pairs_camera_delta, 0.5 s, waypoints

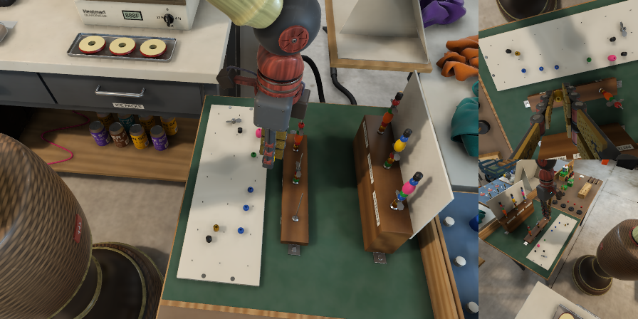R 58 -9 636, 1 57 82, 28 -79 55, 16. Camera 665, -1 -57 -82

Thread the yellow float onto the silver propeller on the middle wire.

position x=+66 y=-27 z=+1 rotation rx=+0.0 ry=-5.7 rz=-8.4 grip=-3
